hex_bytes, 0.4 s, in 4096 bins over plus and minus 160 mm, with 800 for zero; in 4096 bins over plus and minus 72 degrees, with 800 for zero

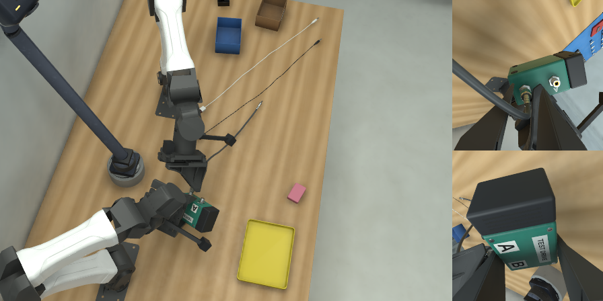R -42 1216 494, 27 78 57, -34 63 -70, 60. L -27 1194 552, -11 70 -70, 39 -62 -68, 32. Camera 2168, 4 88 48, 100 -4 0

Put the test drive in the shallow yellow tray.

8008008008008008005667DD7DB829736807BCD93A
